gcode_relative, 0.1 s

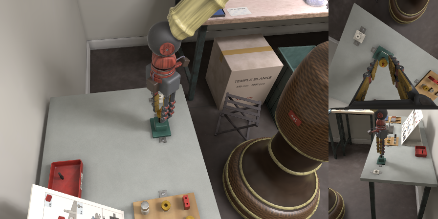R 682 -124 97, 0 1 -100, -40 92 0, 35. Camera 869 345 748, -24 -57 -79, -94 34 4

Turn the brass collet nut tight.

G91 G1 X0.4 Y0.3 Z0.1 A-0.2 B0.0 C12.0 S34.9
